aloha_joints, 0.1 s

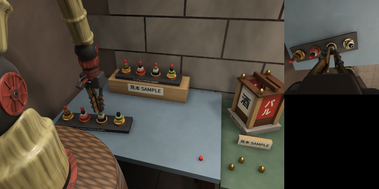R joints -21 31 41 88 0 19 20, 520 190 109, 1 0 -100, 1 -100 0, 12. Torso joints 416. Base. Camera -76 -282 685, 75 32 -58, 36 -93 -5
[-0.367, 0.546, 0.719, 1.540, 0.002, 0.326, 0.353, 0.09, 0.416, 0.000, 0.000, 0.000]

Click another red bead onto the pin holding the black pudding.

[-0.367, 0.561, 0.723, 1.530, 0.002, 0.315, 0.353, 0.05, 0.416, 0.000, 0.000, 0.000]
